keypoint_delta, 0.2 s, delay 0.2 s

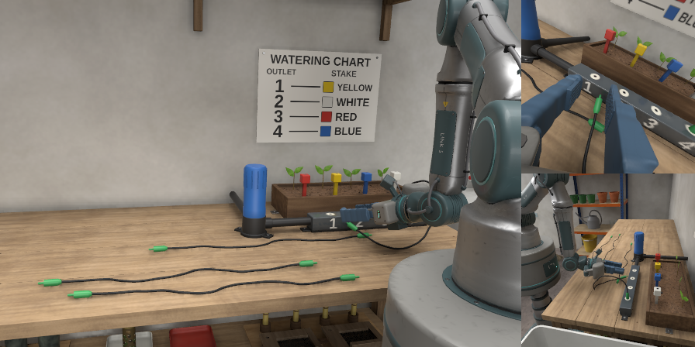R 261 340 1113, -51 30 81, 84 -5 55, 42. Base. Camera 405, 1 22 98, 100 -3 0

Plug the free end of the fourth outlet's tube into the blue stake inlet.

R497525509514493510482495489 B500500500
